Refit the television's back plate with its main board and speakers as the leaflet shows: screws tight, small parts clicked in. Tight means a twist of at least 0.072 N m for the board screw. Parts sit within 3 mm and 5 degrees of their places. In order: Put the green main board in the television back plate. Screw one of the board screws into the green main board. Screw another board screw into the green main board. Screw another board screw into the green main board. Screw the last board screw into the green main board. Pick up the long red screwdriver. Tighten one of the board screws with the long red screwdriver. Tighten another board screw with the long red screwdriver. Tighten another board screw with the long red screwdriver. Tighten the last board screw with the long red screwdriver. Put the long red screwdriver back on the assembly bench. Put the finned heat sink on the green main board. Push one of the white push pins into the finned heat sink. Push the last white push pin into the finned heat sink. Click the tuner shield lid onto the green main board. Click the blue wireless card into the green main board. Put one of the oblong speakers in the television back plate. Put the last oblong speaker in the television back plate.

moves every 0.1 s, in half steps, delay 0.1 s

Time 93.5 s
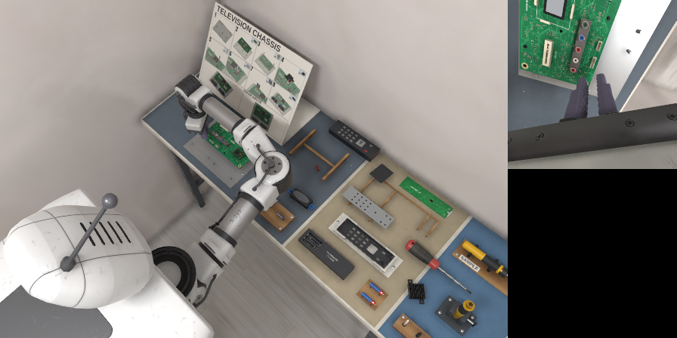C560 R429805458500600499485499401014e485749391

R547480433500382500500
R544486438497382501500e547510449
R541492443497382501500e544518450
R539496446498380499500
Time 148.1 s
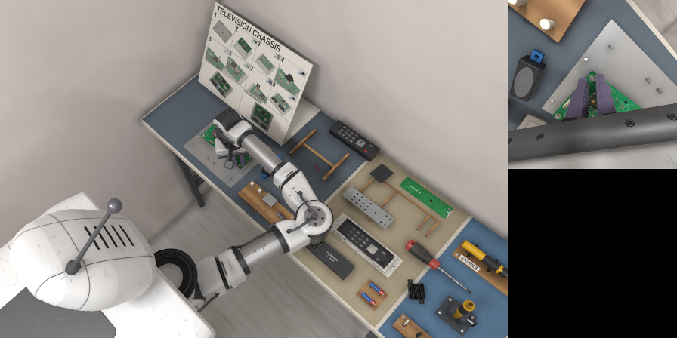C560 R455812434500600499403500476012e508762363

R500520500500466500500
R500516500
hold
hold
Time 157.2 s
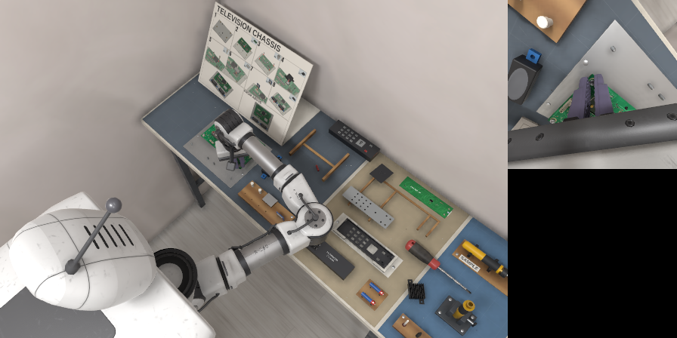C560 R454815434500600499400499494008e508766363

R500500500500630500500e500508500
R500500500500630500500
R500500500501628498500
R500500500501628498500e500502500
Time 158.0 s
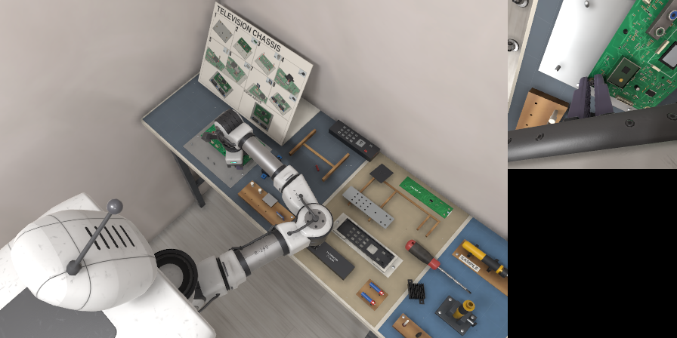C560 R454815434500600499514501599008e508767363

R500500500500630500500
R500500500500628500500
R500500500500628500500e503492499
R500500500501630498500e502472501
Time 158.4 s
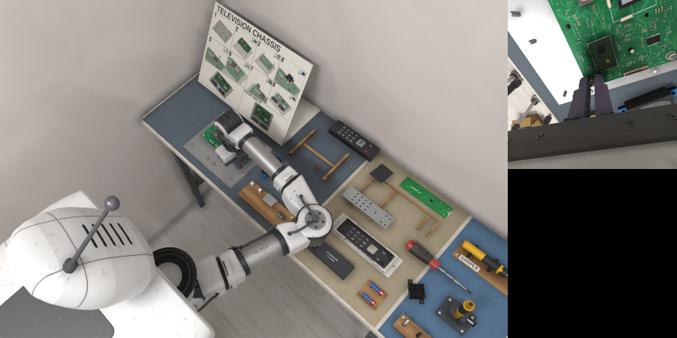C560 R454815434499600499579501561008e508768363

R500500500501630498500
R500500500500630500500
R500500500500630500500
R500500500500628500500
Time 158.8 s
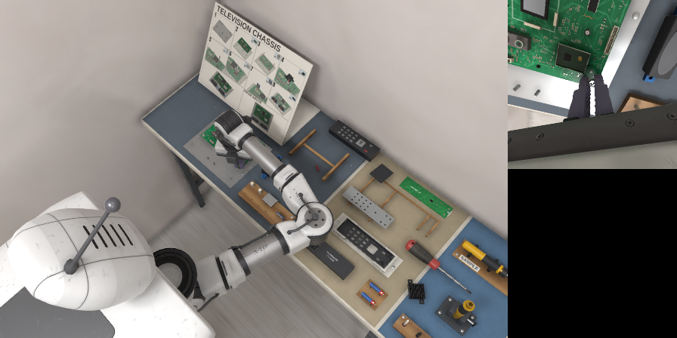C560 R454815434499600499594500466008e508764363

R500500500500628500500
R500500500500630500500
R500500500498630499500
R500500500498630499500
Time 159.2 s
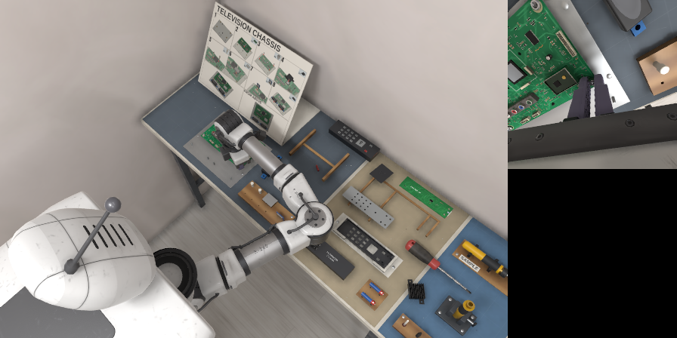C560 R454815434500600499533499406008e508763363

R500500500500630500500e499502502
R500500500500622500500
R500500500500580500500
R500500500500534500500
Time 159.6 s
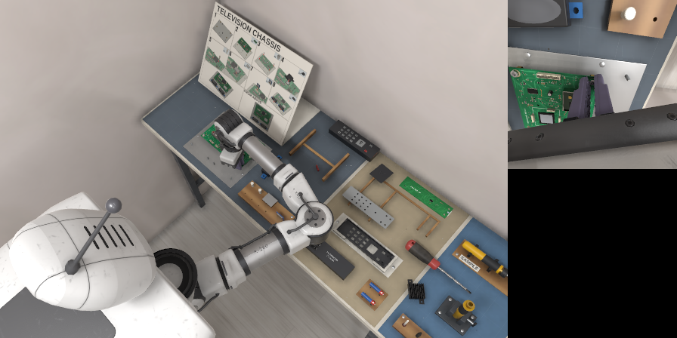C560 R454815434500600499451499413008e508763363

hold
hold
R500500500500500500510
R500500500500500500504
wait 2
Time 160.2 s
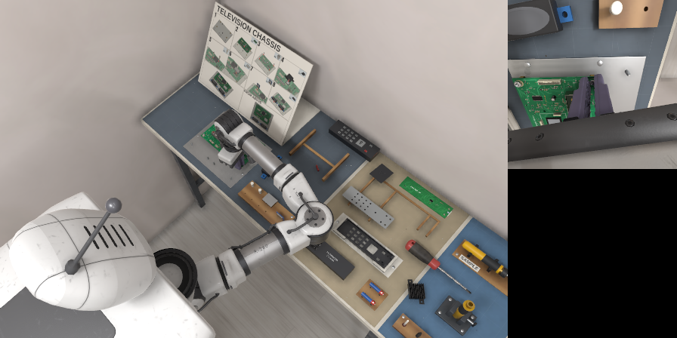C560 R454815434500600499445499416008e508763363

hold
hold
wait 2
R507478497498500499500
R515456491497500498540
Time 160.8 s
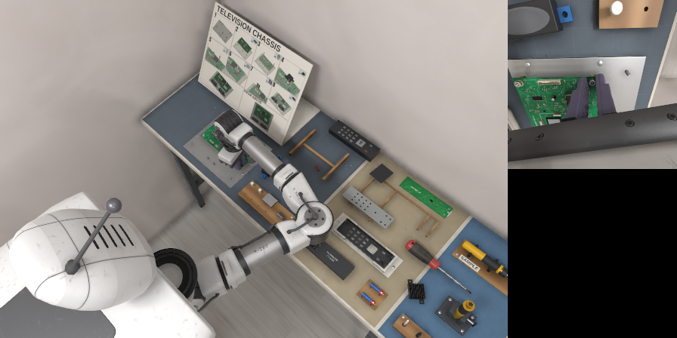C560 R454815434500600499445499416012e508763363

R540440478496500495500e513436473
R564440463494502494500e518418450
R586448450492504490500e520406432
R596460442490504489500e516424427
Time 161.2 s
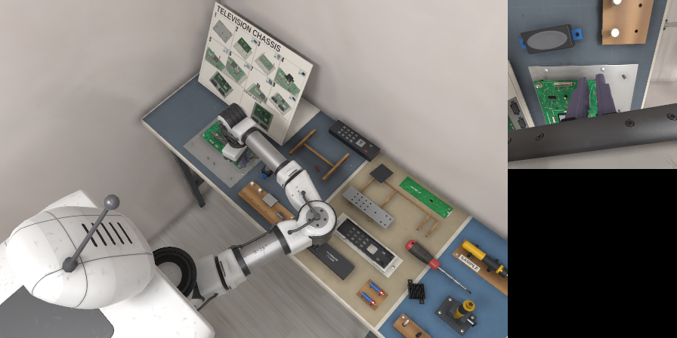C560 R462804430502600496445498417017e510752358

R604466441487504487500e508420427
R606476437485504486500e503428428
R606482437486504484500e500444436
R606486437485504483500e502464442
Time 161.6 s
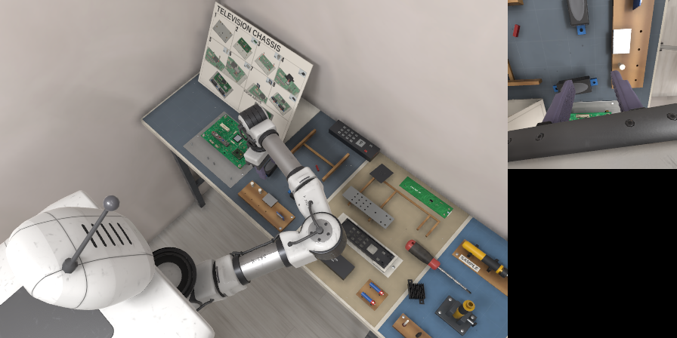C560 R482798418510599488442496418052e512737343

R609490437483506482500e501476451
R610494435482506479500e498478454
R610494435483506478500e497478456
R608496434482506477500
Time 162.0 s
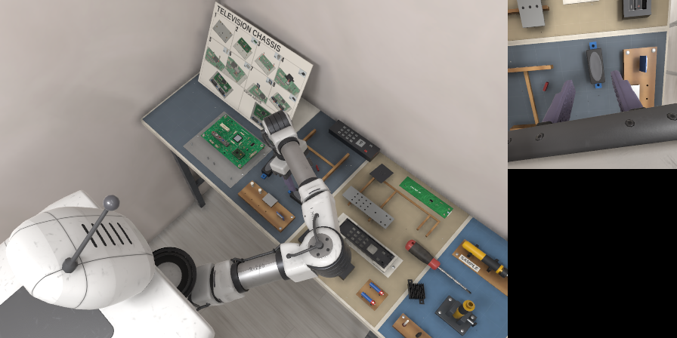C560 R500796407520596479439495421052e512731332

R610498435481506478500
R609502437481506478500
R609502437483504478500
R607502436483504478500
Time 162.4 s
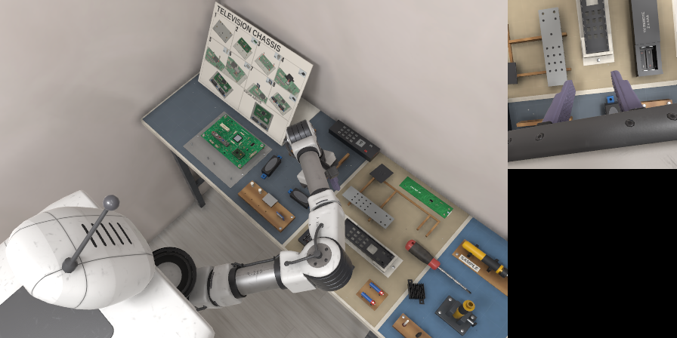C560 R525795392533587465435494424052e512727325

R606504434485504479500e503508469
R607506436487504480500e505516470
R606508437487504483500e504514472
R605510436489504484500
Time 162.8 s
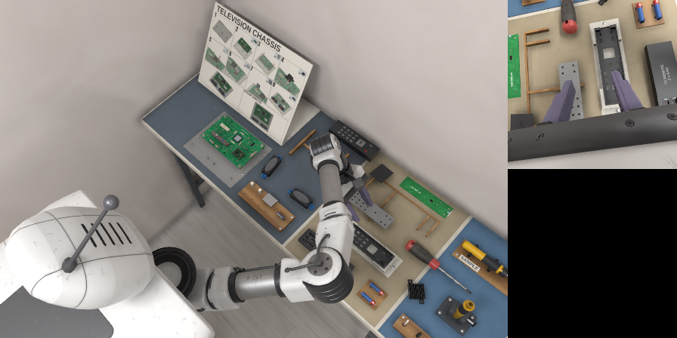C560 R546796379544578455432496426052e512728319

R604514438489502484500
R601518438491502485500
R592522445491502487500
R577526454494500491500
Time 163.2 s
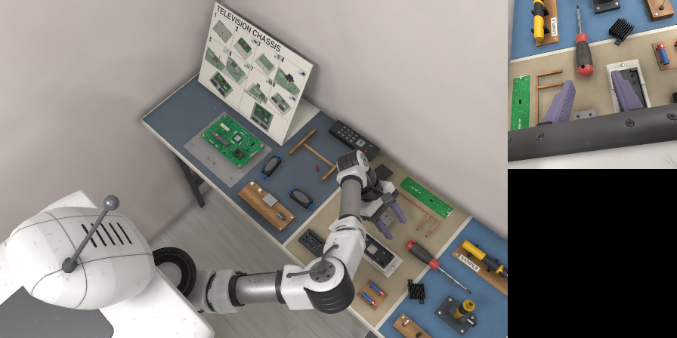C560 R567799366551569448430497428052e512730315

R553530469497500493500
R530530483498500496500
R510520495
hold
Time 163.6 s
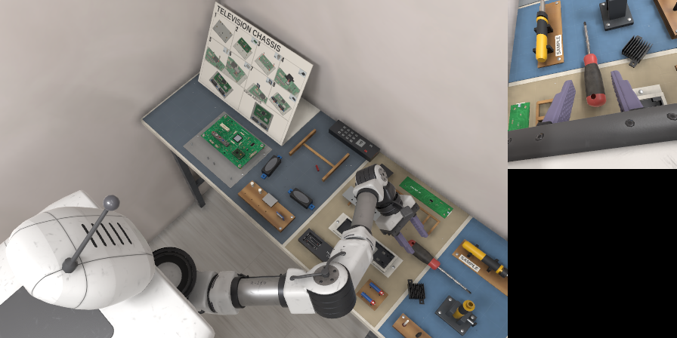C560 R579805359553565445430498429052e513734314

R499502502
hold
hold
R504514498
R507524497
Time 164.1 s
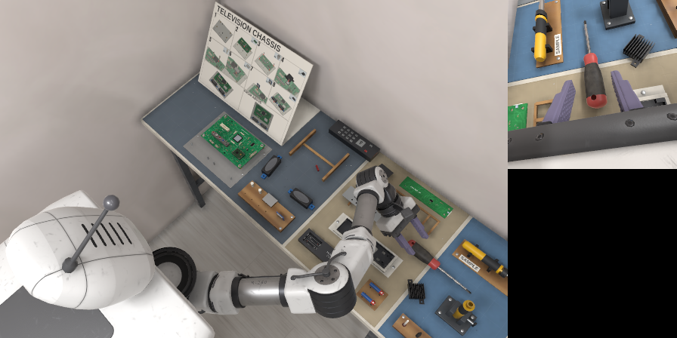C560 R579806359554564445430498429052e514735314

R505524496500502500500
R500514500
R500522500
R500536500
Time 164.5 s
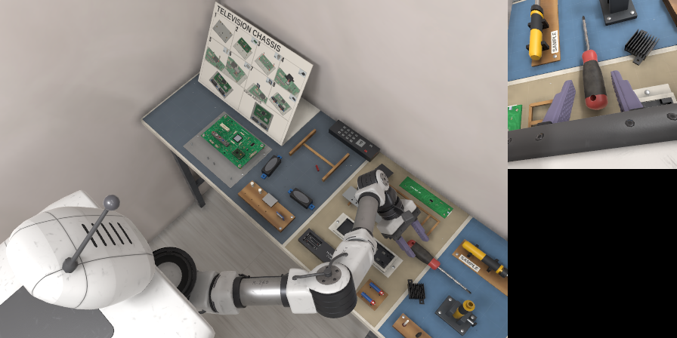C560 R580810358553564445429498429052e514737315

R500538500
R500528500
R500514500
hold
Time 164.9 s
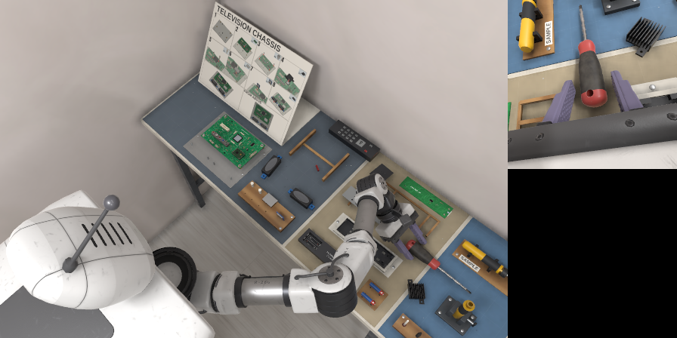C560 R580816359553564445429498430052e515741316

hold
R500500500500500500460
R500500500500500500460
R500500500500500500460
hold
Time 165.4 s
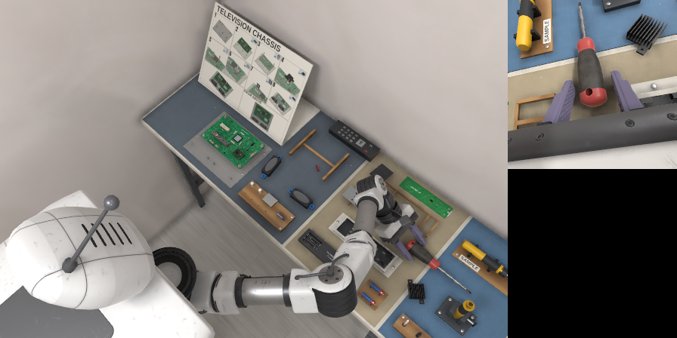C560 R580817359553564445429498430047e515741316

R500500500500500500461
hold
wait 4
R500472500494492506500
R500442500486484515500
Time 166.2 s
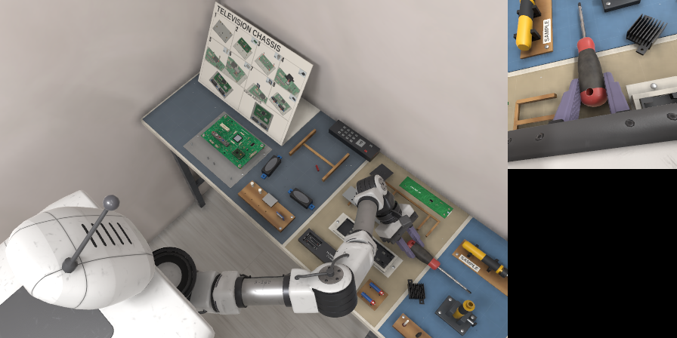C560 R580817359553564445429498430033e515741316

R500410500470464533500
R501398498453448551500
R503396499443434563500e479436503
R503402499440430568500e486460500
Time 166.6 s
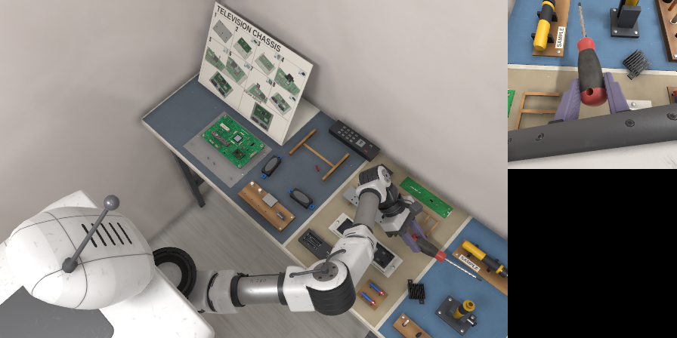C560 R580802358552565445450471419033e513731315

R503412499439428570500e486466500
R504420498442428570500e487468506
R504424498442428570500e491478504
R505428496443426571500e491480504
